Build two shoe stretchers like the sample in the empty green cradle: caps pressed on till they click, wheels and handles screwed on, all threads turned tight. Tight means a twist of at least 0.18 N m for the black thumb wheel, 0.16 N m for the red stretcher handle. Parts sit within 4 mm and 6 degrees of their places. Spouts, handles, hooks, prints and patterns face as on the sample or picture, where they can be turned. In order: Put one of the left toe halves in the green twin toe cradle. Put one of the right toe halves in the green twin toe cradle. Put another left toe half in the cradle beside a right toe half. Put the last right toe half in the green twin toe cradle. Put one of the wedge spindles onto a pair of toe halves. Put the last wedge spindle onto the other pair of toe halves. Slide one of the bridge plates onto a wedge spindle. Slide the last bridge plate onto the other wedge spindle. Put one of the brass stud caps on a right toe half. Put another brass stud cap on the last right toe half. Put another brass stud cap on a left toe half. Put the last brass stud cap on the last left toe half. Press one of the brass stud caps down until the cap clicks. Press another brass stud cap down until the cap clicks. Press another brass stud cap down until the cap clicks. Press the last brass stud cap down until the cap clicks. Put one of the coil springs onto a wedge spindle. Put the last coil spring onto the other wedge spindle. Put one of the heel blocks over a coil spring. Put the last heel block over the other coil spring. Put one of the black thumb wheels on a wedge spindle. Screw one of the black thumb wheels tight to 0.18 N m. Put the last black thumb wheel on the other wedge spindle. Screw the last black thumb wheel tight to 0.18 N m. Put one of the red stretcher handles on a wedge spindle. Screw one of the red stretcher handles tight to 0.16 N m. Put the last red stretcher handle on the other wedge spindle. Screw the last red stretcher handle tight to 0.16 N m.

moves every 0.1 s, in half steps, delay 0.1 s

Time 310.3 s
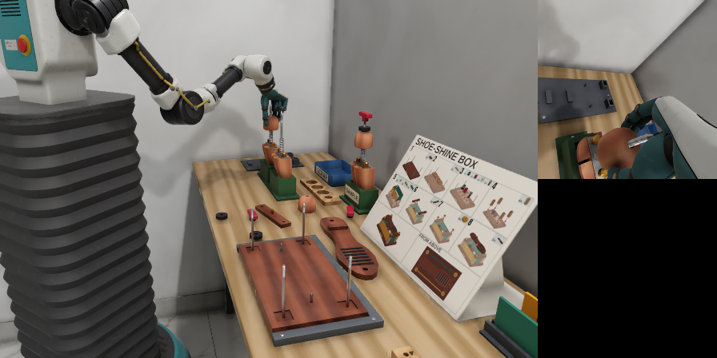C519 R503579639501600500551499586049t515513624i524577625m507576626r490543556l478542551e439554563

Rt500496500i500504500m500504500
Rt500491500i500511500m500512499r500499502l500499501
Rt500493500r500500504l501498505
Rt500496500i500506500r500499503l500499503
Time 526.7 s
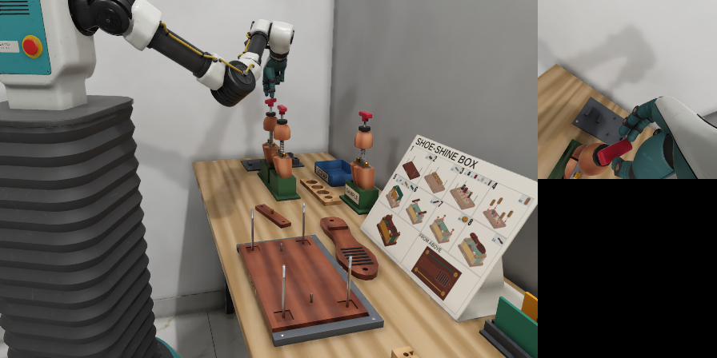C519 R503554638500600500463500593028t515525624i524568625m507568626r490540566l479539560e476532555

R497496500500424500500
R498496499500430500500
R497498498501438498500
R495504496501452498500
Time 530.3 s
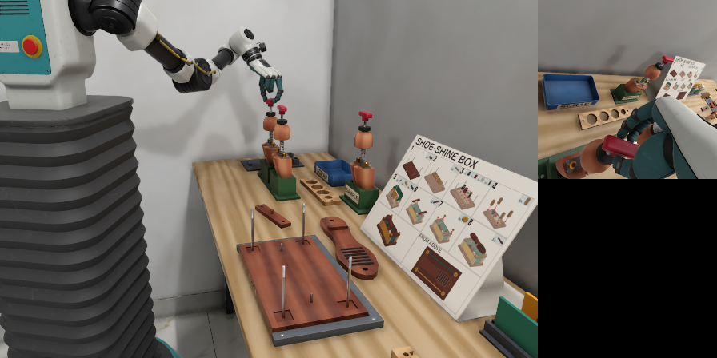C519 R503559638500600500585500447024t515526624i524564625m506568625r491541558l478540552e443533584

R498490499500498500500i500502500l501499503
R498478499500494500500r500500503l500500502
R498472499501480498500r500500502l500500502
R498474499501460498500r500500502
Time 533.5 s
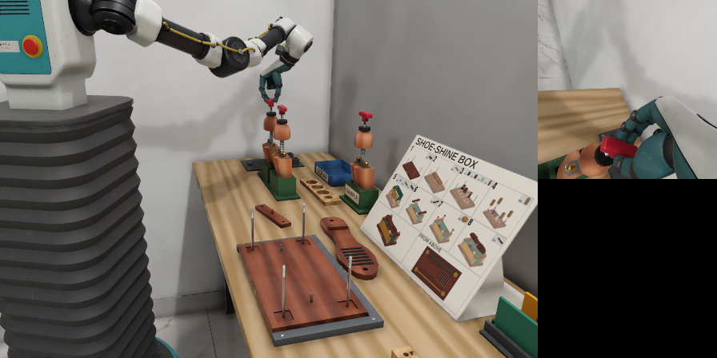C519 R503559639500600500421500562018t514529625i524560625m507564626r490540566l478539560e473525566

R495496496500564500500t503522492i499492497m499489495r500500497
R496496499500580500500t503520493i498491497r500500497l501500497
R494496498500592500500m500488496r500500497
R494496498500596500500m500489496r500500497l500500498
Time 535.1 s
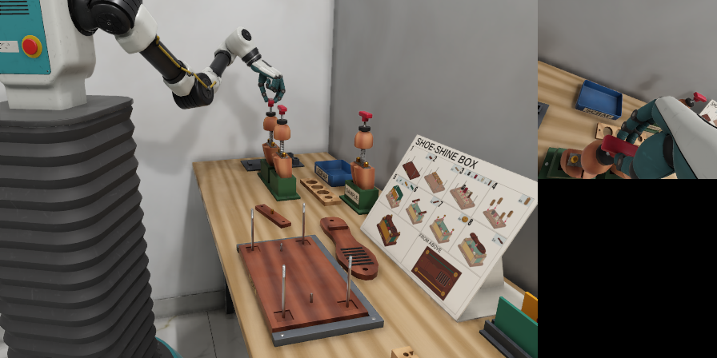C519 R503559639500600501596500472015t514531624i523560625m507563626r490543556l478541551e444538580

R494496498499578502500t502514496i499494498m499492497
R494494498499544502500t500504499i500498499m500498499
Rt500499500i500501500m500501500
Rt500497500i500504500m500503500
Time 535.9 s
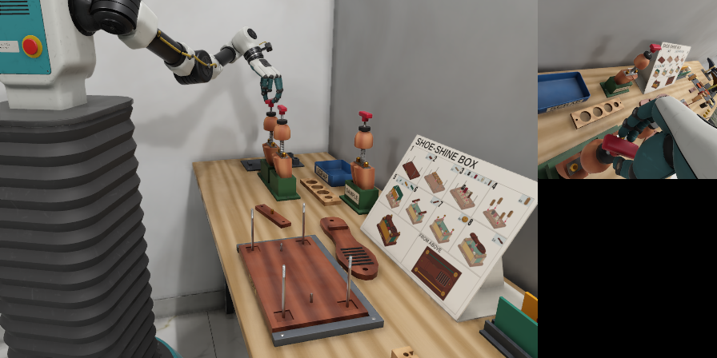C519 R503559639500600500575500434029t514525624i524568625m507570626r490542558l479540552e444528587

R498486499500492500500m500499500r500497504l500500502
R498476499500484500500r500498503l500500502
R498476499500466500500r500499503
R498480499500448500500r500500502
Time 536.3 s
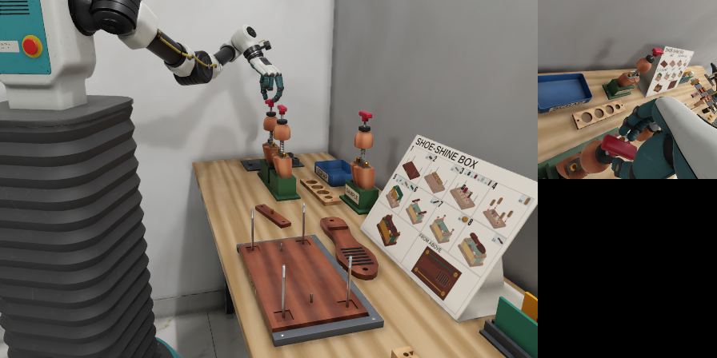C519 R503556639500600500580500441029t515525624i524569625m507569626r490539563l478539556e444530586

R497488498500426500500l501500502
R497494498501408498500r500501502
R498496496501400498500
R497496498500398500500l500500501
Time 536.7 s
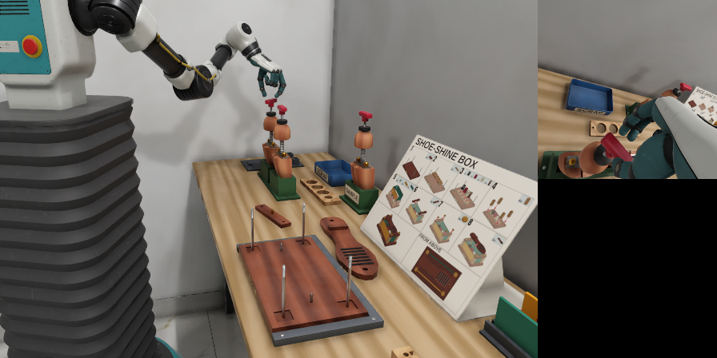C519 R503555639500600500600500495029t515525624i524569625m507569626r490540565l479539558e447543574

R498496499500400500500l500500501
R498496499500400500500
R497496498502398501500
R496496499502400501500
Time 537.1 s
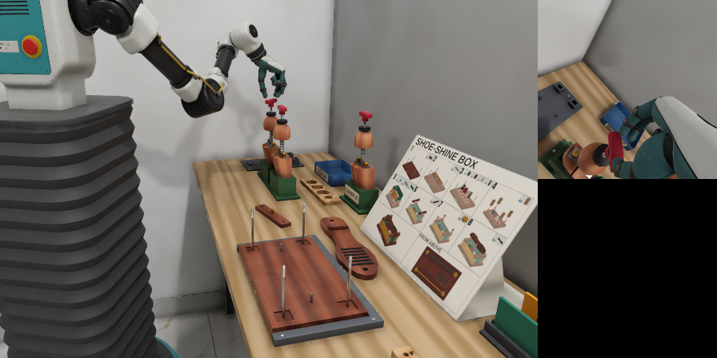C519 R503555639500600499583500556029t515525624i524569625m507569626r490540566l479539559e455547562

R496496499502400501500
R497494498502400501500
R498496499500400503500
R498496499500400503500
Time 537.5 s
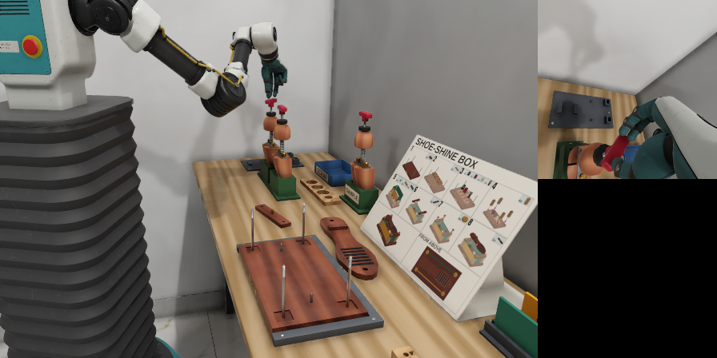C519 R503555639501600499513501599029t515525624i524569625m507569626r490540566l479539559e473539549

R500494500502402501500
R500494500502408501500
R498494499502416501500
R498496499500422500500
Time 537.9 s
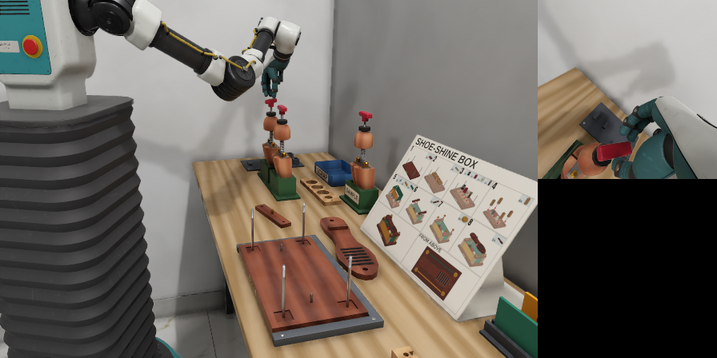C519 R503555639500600500446500584029t515525624i524569625m507569626r490540566l479539559e475528560

R498498499500432500500
R496502499500444500500
R494508498501460498500
R494514495501480498500
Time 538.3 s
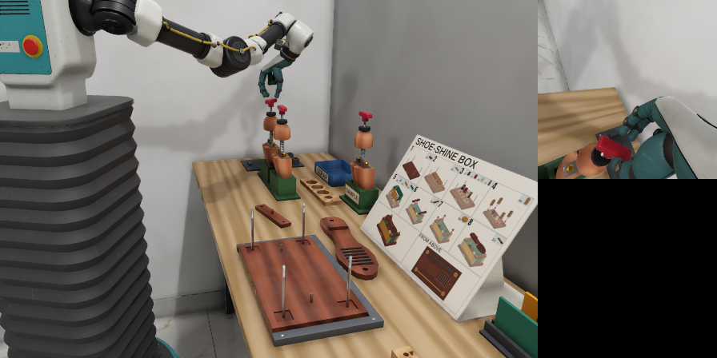C519 R503556640499600500414500551029t515525624i524569625m507569626r490540566l479539559e471515575

R497516495t500505500i500495500m500494500
R497512495
R495504496t500505500i500495500m500494499
R495500496500506500500t500504500i500495500m500494499
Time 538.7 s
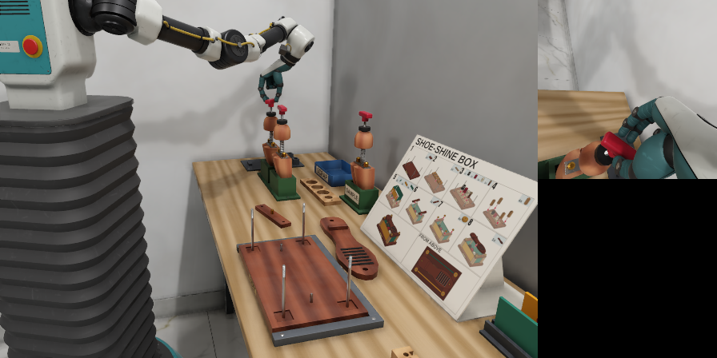C519 R503559639500600500411500546020t515529624i524565625m507564626r490540566l479539559e470515576

R495496496500514500500t500504500i500495500m500494500
R498496496498532499500t500499500i500497500m499500500
R498496496498546499500t501507498i500498499m499498498r500500499
R497496495500554500500t502515495i499496498m499494496r500500497l500500498
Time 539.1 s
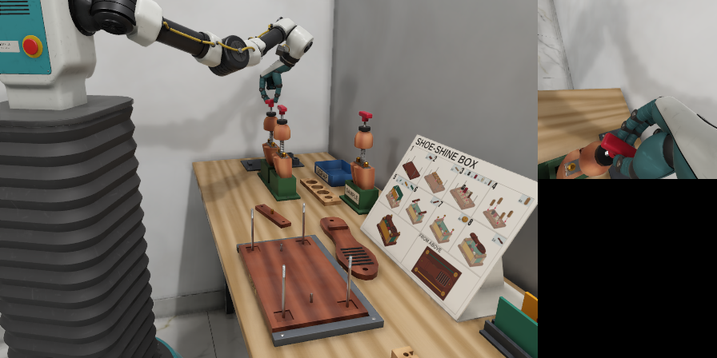C519 R503559639500600499420501560018t514528625i524561626m506562626r490540566l479539559e472524568

R497496495502560501500t503522492i499493497m500489495l501500497
R497496498500574500500t503520493r500500497
R496496499500588500500t503519494r500500497l501501498
R494496498500594500500r500500497l500500498
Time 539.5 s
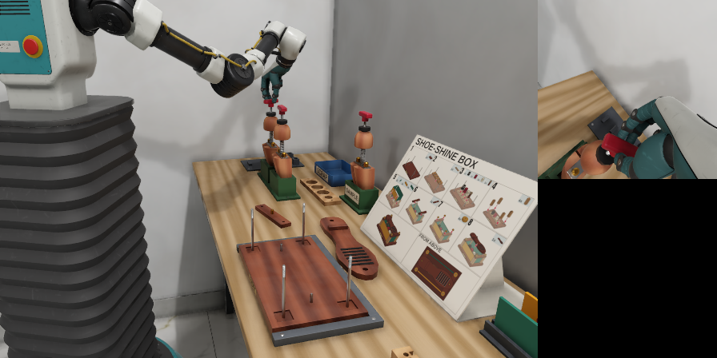C519 R503560639500600499459501591015t515531624i524560625m507562625r490540563l479539557e475535552

R494496498500596500500r500500497l500500498
R494496501500600500500
R496496502500606500500r500501497l500501498
R497496500500610500500
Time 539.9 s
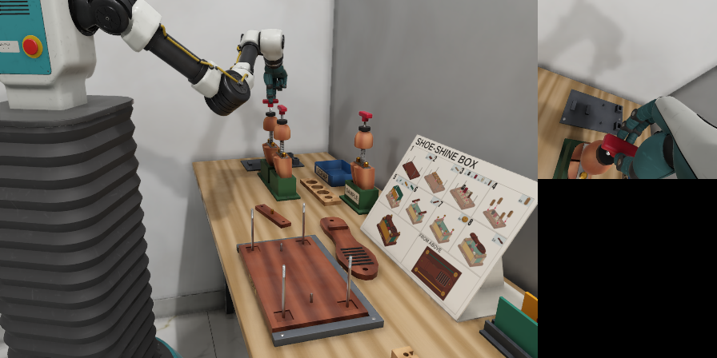C519 R503560639500600500529500596015t514531624i524560625m507562625r490540560l479540554e467545549

R497496500500608500500
R496496499498608499500r499501498l500501498
R496496499497610500500
R496496499497610500500
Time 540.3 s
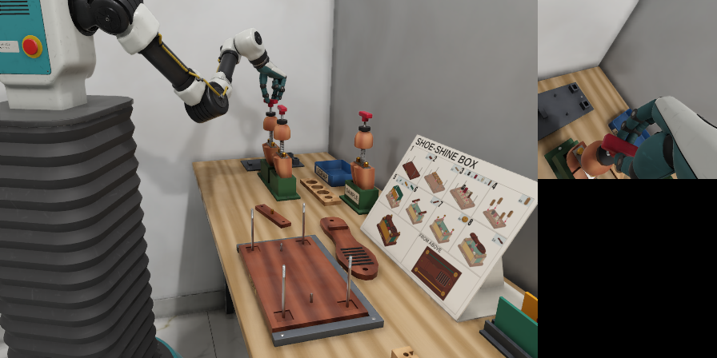C519 R503560639500600501589500545015t514531624i524560625m507562625r490541557l478541552e451549564

R497496500497610500500t504519494r500502499
R496496499497606500500
R494496501497602500500
R496496499497578500500t502510497i499496499m499494498r500499500
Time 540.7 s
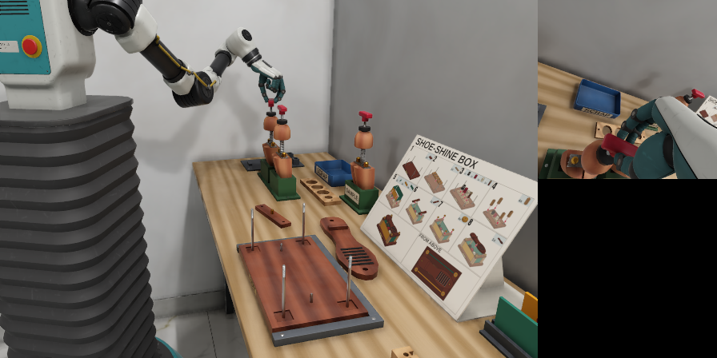C519 R503560639500600501597500478015t515531624i524560625m507562625r490543556l478542551e444541577

Rt499500500i500499500m500499500
Rt500498500i500502500m500502500
R494496498t500496500i500504500m500504500
Rt501495500i500507500m500506500r500499502l500499501
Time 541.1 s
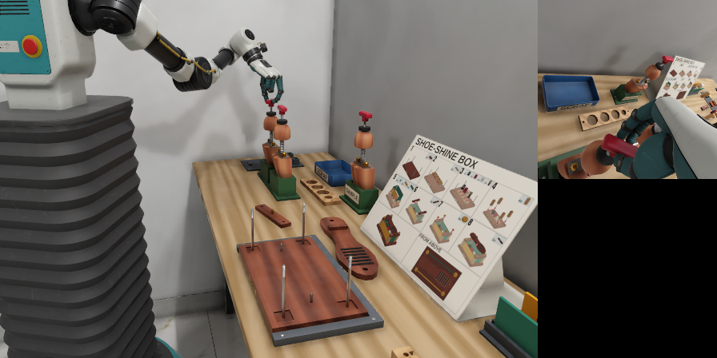C519 R503560639500600500584500446019t514529624i524562625m507564625r490542556l478542551e443533584

Rm500505500r500499506l501497503
Rr500500505l501498505
Rm499501500r500499503l500499503
Rm499500500r500500502l500500502
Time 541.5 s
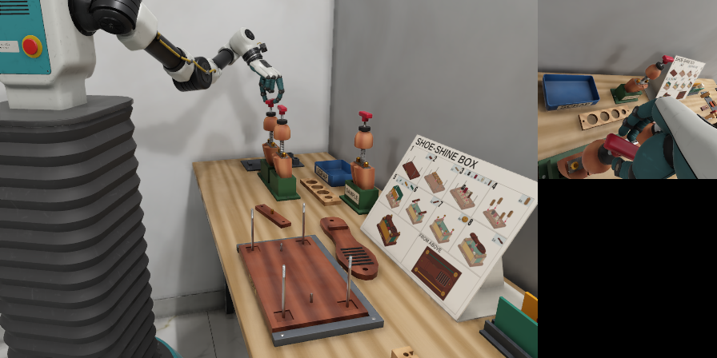C519 R503560639500600500584500446029t515525624i524568625m507569625r490541561l479539555e443532585

R498494496r500500503l500500502
hold
R498496496r500500502l501500502
Rr500500502
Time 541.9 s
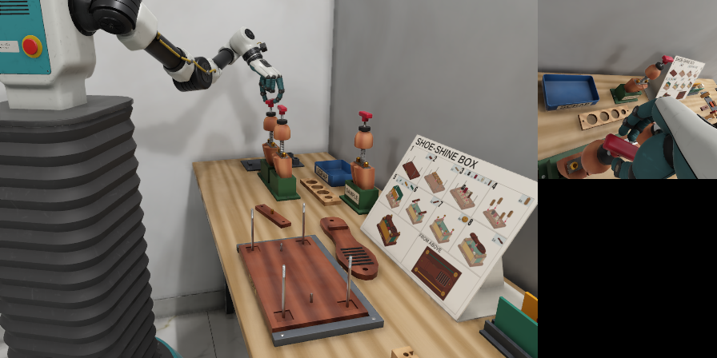C519 R503559639500600500584500446029t515524624i524568625m506569625r490541564l478539558e443533585

Rl500500502
R497494498t500501500m500499500r500499501
R496484499500494500500t500506499i499498500m500497499r500499499l500501500
R496476499500486500500t500501500i499500500m500499500r500499500l501500500
R497474498501468498500
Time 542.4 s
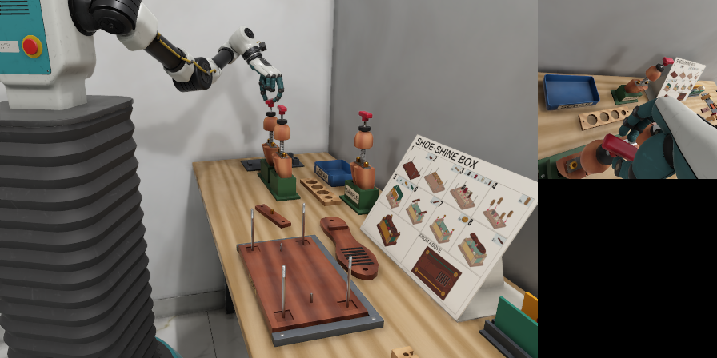C519 R503558639500600500586500449025t515527624i524567625m506568625r490540565l478539559e443533584

R497478498501448498500i500501500r500500501
R497488498500424500500
R498494499500402500500
R500496497500390500500
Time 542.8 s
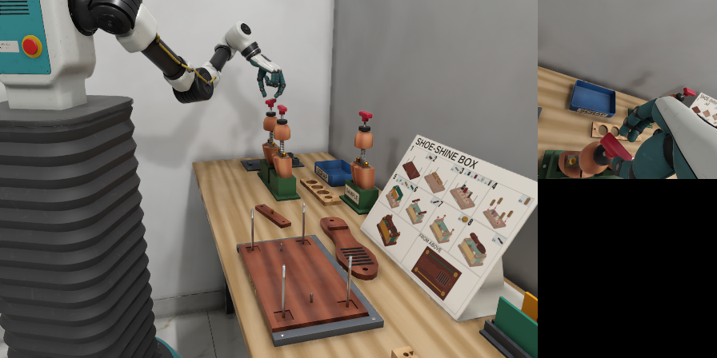C519 R503555639500600500600500502027t515526624i523568625m506568625r490540566l479539559e446543574

R497494498500390500500
R497496498500390500500
R496496499502388501500
R497496500502390501500
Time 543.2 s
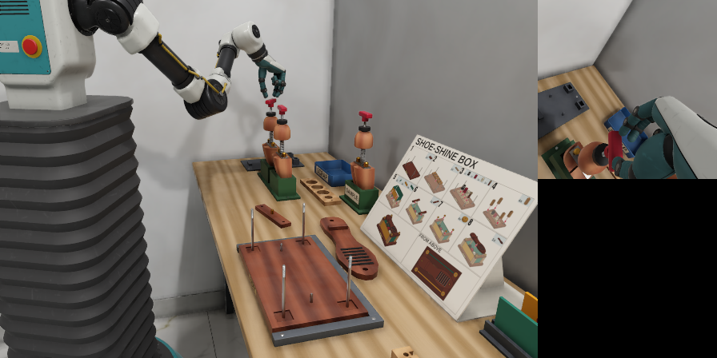C519 R503555639501600499567500575027t515526624i523568625m506568625r490540566l479539559e461547557

R497496498502392501500
R497496498502394501500
R498496499500398503500
R499494502500402503500
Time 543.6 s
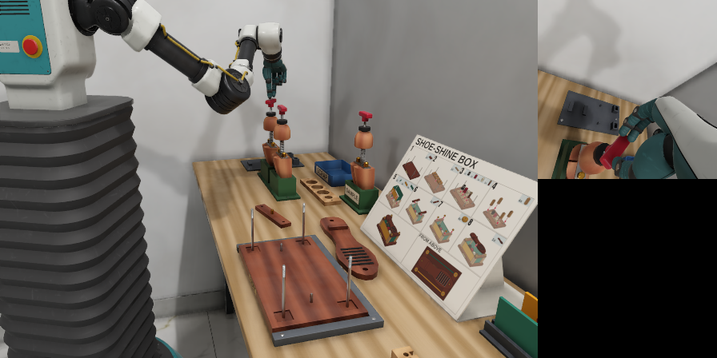C519 R503555639501600499504501600027t515526624i523568625m506568625r490540566l479539559e472540548

R499494502502402501500
R500494500502410501500
R498496499502420501500
R497496498502428501500
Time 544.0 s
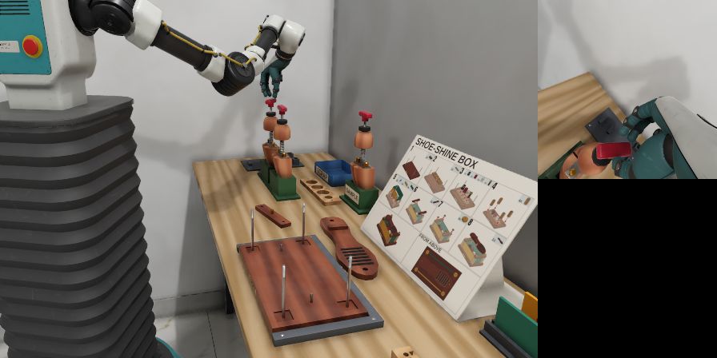C519 R503555639500600500434500575027t515526624i523568625m506568625r490540566l479539559e474527562

R497498498500436500500
R497502498500448500500
R494508498501462498500
R494514495500482497500
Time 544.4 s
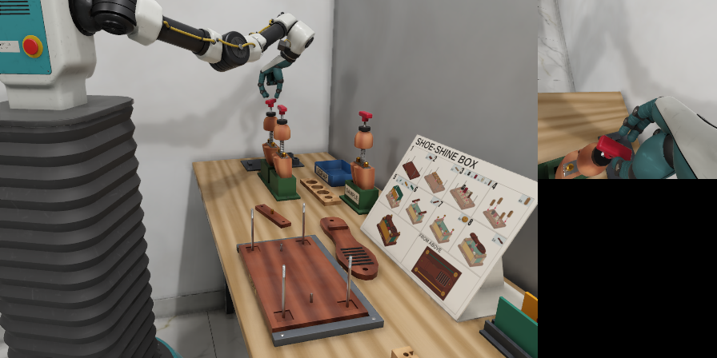C519 R503556639500600500411499545027t515526624i523568625m506568625r490540566l479539559e470513576

R495516493t500505500i500496500m500495500
R497512495500500500500
R495504496500502500500i500496500m500495500
R495498496500506500500t500504500i500496500m500495500
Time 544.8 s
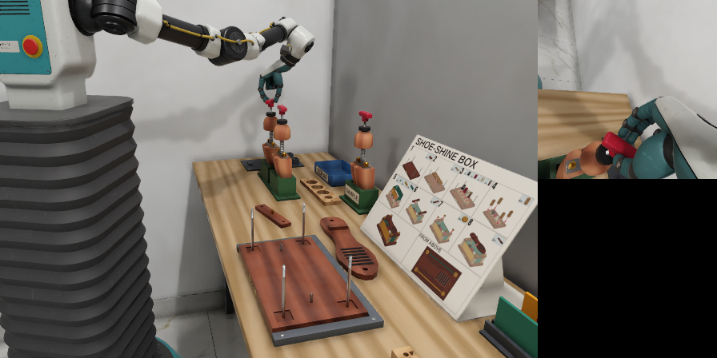C519 R503559639500600500410500543019t515530624i523564625m506563625r490540566l479539559e469513577

R497496498501514498500t500499500i500496500m500495500
R497496498501530498500i500496500m500500499
R497498495500544500500i500495500m500501499
R497498495500548500500i500496500
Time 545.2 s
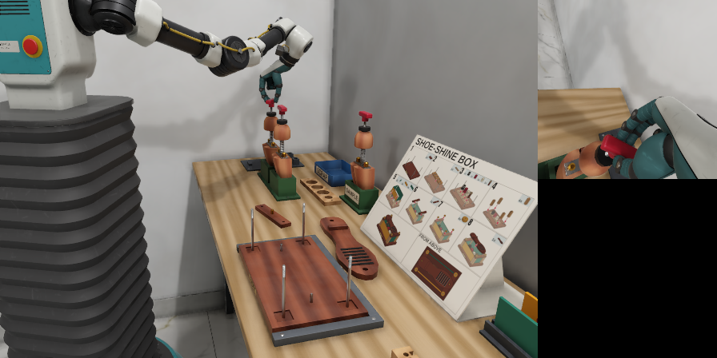C519 R503560639500600500420500560019t515528625i523560625m506563625r490540566l479539559e472523569

R495496496500548500500t501505499i500500499m500497499
R497496498500562500500t502513497i499498499m500492498r500501498l500500499
R497496498500582500500t503520494i499494497m499489496r500500497l500500497
R495496496502592501500t503521493i499492497m499488495
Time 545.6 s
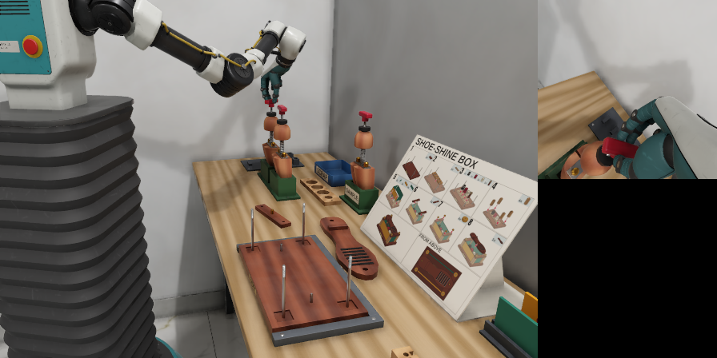C519 R503560639501600500449501586017t515529624i523559625m507563626r490540565l479539559e474531559

R494496498502596501500t502520494i499491497r500500497l501500497
R496496499500598500500r500500497
R496496502500604500500r500500497l501501498
R497496500500610500500r500500497l500500498
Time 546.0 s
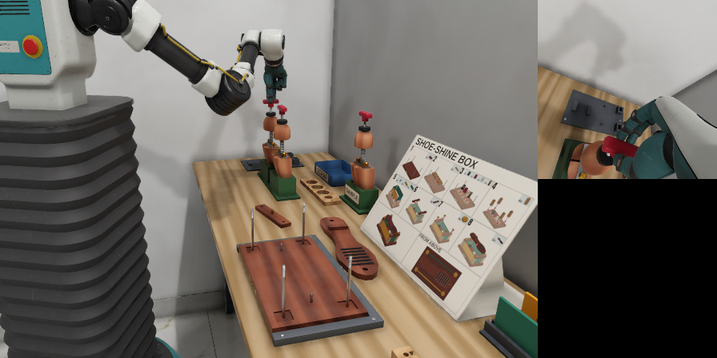C519 R503560639500600500527500596015t515530624i524559625m506562625r491540561l479539555e470544548

R497496500500612500500
R496496499500612500500r500501497l500500498
R496496499497610500500
R496496499497612500500
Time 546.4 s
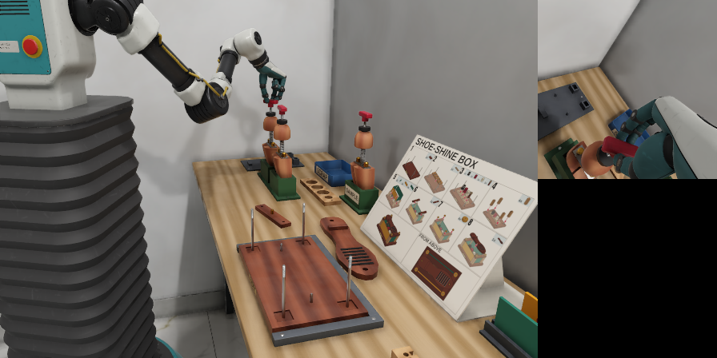C519 R503560639500600501584499555015t515530624i524559625m506562625r491541558l479539553e457549557

R494496501497612500500r499501499l500501499
R494496501497612500500
R496496499497606500500
R496496499497598500500t501517495i499493498m499490496r500501499l500501500
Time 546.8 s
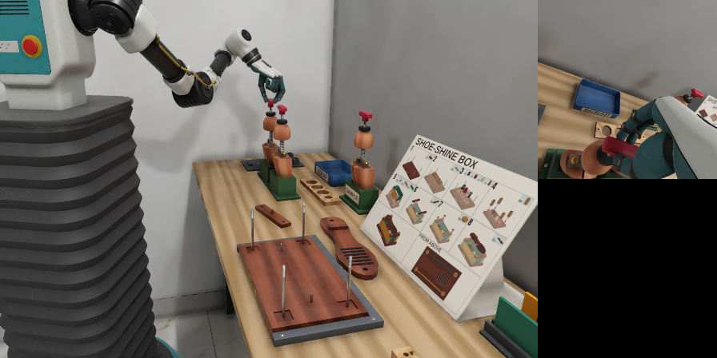C519 R503560639500600501595500468015t515530624i524559625m506562625r490541557l479540552e444539579

R494496498499564502500t500507498i499497499m500496498
Rt500499500i500501500m500501500r500499500l500499500
Rt500497500i500503500m500503500r500499501l500499500
Rt500496500i500505500m500504500
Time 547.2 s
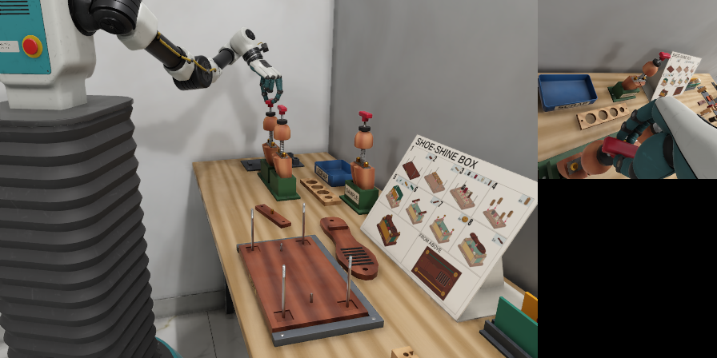C519 R503560639500600500582500443019t514528624i524560625m506565625r490541557l478540552e443532585

R496496499t501495500i500508500m500505500r500500502l501499503
Rt501497500r500499506
Rt500499500
Rr500500503l500500505
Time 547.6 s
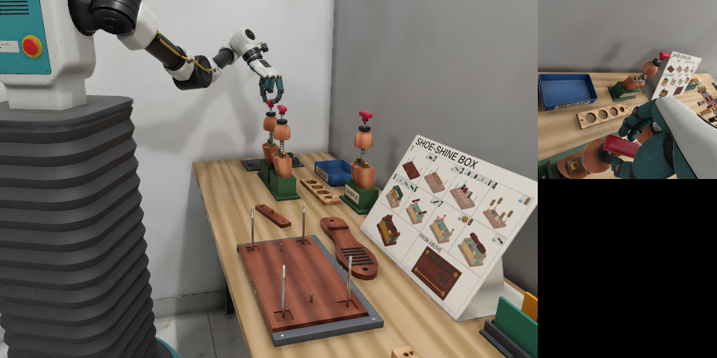C519 R503560639500600500582500443030t515524624i524568625m506569625r490540562l479539554e443531585

R497492498500496500500r500500502l500500504
R500482497498492499500r500500502
R500474497500482497500m500499500r500500502l500500502
R498474499501464498500r500500502
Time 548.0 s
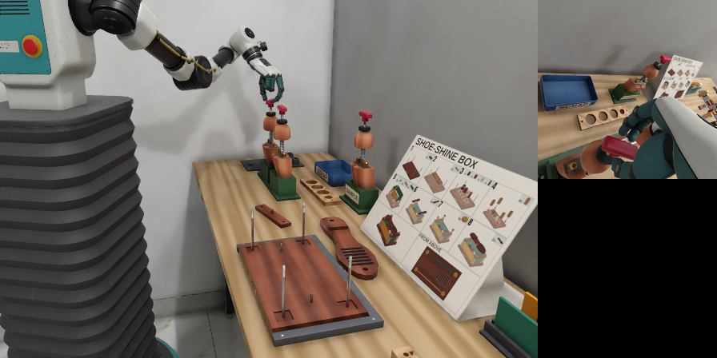C519 R503557639501600500586499449030t515524624i524568625m506569625r490540564l478539559e443532585

R497482498500440500500
R498488496500414500500r500500501
R498494496500398500500l501500500
R498496496500388500500
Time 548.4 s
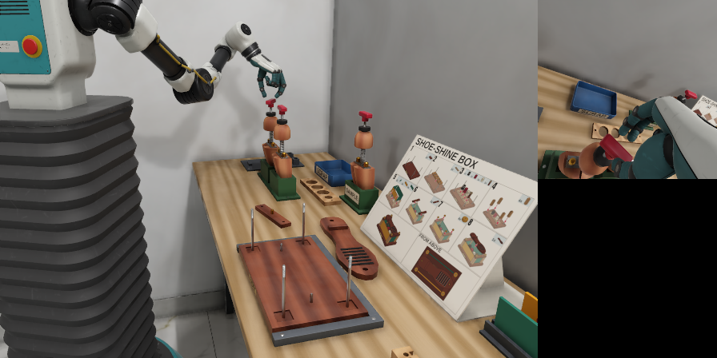C519 R503555639500600500600500504029t515524624i524568625m506568625r490540566l478539560e447544573

R498496499500388500500
R497496500500388500500
R496496499500388500500
R496496499502388501500
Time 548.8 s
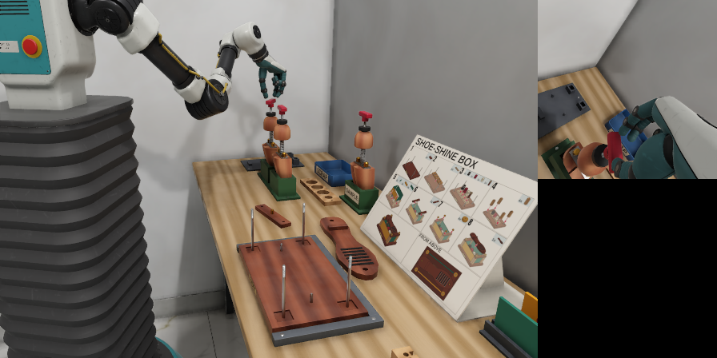C519 R503555639501600499564500577029t515524624i524568625m506568625r490540566l479539560e461547556

R496494499500388503500
R497494498500392503500
R498494499500398503500
R500496500500402503500
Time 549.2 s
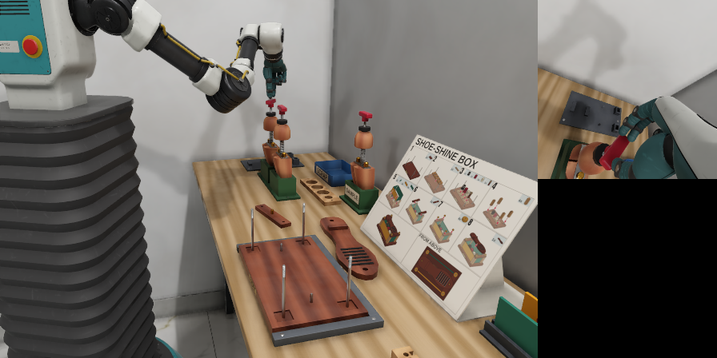C519 R503555639501600499499501600029t515524624i524568625m506568625r490540566l479539560e473540549

R500496500502402501500
R500496500502412501500
R498494499502424501500
R496494499500430500500
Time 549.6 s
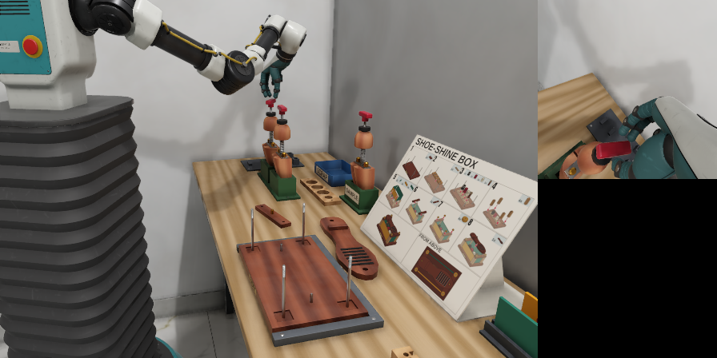C519 R503555639500600500432500573029t515524624i524568625m506568625r490540566l479539560e474526563

R497498498500438500500
R496504499500450500500
R495510496501468498500
R494516495500486497500
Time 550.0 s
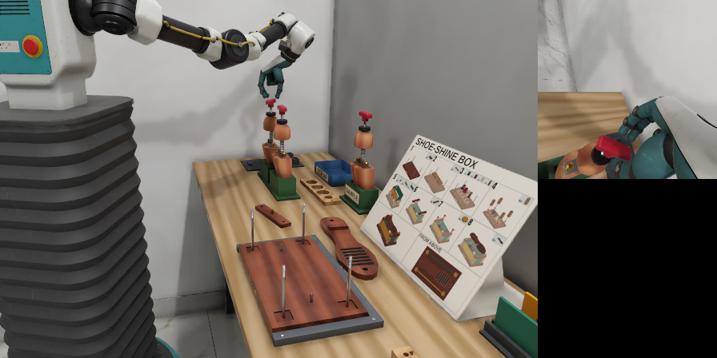C519 R503556640500600500410500544029t515524624i524568625m506568625r490540566l479539560e470512577

R495516493t500505500i500496500m500495500
R497508495
R497502495500502500500t500505500i500496500m500494500
R495498496500506500500t500505500i500496500m500494500
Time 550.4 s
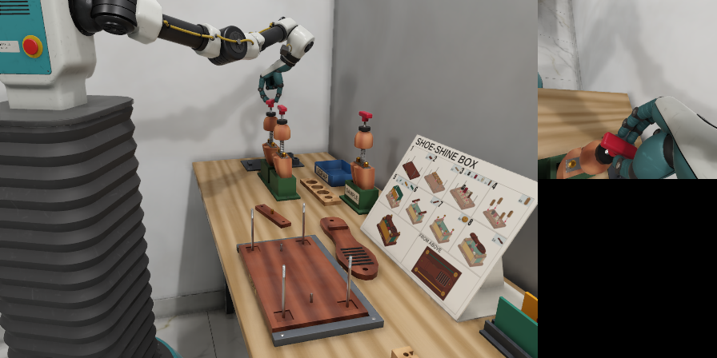C519 R503560639500600500410500543020t515529624i524565625m506564626r490540566l479539560e469512578

R495498496500518500500t500504500i500496500m500499500
R498498496500534500500t500499500i500495500
R497498495500544500500i500495500
R497498495500548500500t501503499i499500500m500497499
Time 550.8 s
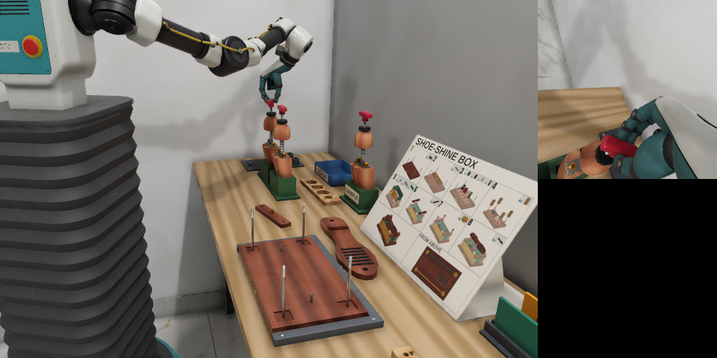C519 R503560639500600500418501558019t514529625i524560625m506564626r490540566l479539560e471519572

R497498495500552500500t502515496i499498499m500493497r500500499l500500499
R497496498500568500500t504526492i499493497m499488495r500500497l500500497
R497496498500584500500t504531488i498488495m499484493
R494496498501594498500t504529489r500500497l501500497
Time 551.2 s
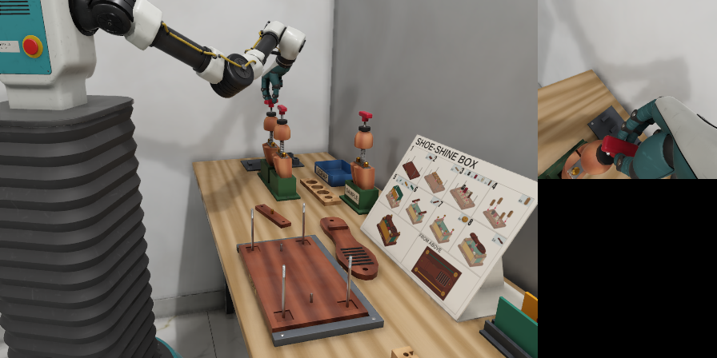C519 R503560639501600499460501591015t515532624i524560625m507564626r490540563l479539557e475534554

R494496498503596500500t503528489i498487495m499484493r500500497l501501498
R496496499502598501500l501501498
R497496500500602500500r500500497l500500498
R496496502500604500500
